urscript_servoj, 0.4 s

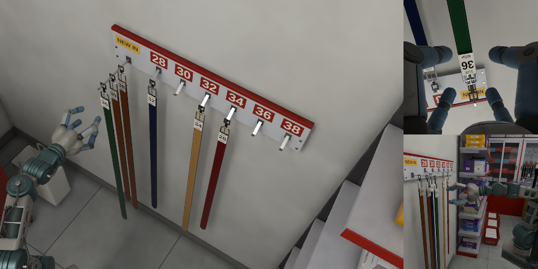R joints -102 42 -20 109 23 13 -35, 371 491 1230, 79 58 -21, -20 56 80, 76, tips 0 -48 157, 47 0 157, 0 47 157, -47 0 157. Torso joints 472. Base. Camera 201 -415 2443, 34 46 -82, 87 -49 9
servoj([-1.7719, 0.7324, -0.3540, 1.9052, 0.4079, 0.2250, -0.6156])
rq_move(135)
set_thumb([0.000, -0.048, 0.157])
set_index([0.047, 0.000, 0.157])
set_middle([0.000, 0.047, 0.157])
set_ring([-0.047, 0.000, 0.157])
set_torso([0.472])
set_base([0.000, 0.000, 0.0000])

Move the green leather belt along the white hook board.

servoj([-1.7928, 0.6356, -0.2293, 1.9230, 0.6286, -0.0726, -0.6907])
rq_move(134)
set_thumb([0.000, -0.047, 0.158])
set_index([0.047, 0.000, 0.158])
set_middle([0.000, 0.047, 0.158])
set_ring([-0.047, 0.000, 0.158])
set_base([0.000, 0.000, -0.0004])
